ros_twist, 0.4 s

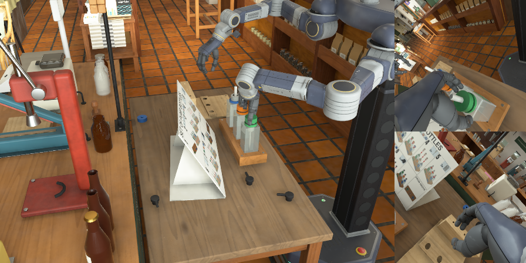R 543 -315 225, 0 0 -100, 96 26 0, 23, tips 15 28 124, 24 66 125, 7 66 125, -10 40 66, -21 39 59. L 468 55 172, 4 -1 -100, 44 90 1, 60, tips 15 -9 124, 24 -84 125, 7 -84 125, -10 -40 64, -22 -40 57. Base. Camera 907 1217 861, -17 -84 -52, -98 21 -2

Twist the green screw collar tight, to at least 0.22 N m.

right_twist: {linear: {x: 0.000, y: 0.001, z: 0.000}, angular: {x: 0.00, y: 0.00, z: 0.00}}
right_gripper: {position: 0.023}
right_thumb: {thumb_x: 0.000, thumb_y: 0.000, thumb_z: 0.000}
right_index: {index_x: 0.000, index_y: 0.000, index_z: 0.000}
right_middle: {middle_x: 0.000, middle_y: 0.000, middle_z: 0.000}
right_ring: {ring_x: 0.000, ring_y: 0.000, ring_z: 0.000}
right_little: {little_x: 0.000, little_y: 0.000, little_z: 0.000}
left_twist: {linear: {x: -0.003, y: 0.001, z: 0.001}, angular: {x: 0.02, y: 0.00, z: 1.68}}
left_gripper: {position: 0.060}
left_thumb: {thumb_x: 0.000, thumb_y: 0.000, thumb_z: 0.000}
left_index: {index_x: 0.000, index_y: 0.000, index_z: 0.000}
left_middle: {middle_x: 0.000, middle_y: 0.000, middle_z: 0.000}
left_ring: {ring_x: 0.000, ring_y: 0.000, ring_z: 0.000}
left_little: {little_x: 0.000, little_y: 0.000, little_z: 0.000}
cmd_vel: {linear: {x: 0.000, y: 0.000}, angular: {z: 0.000}}
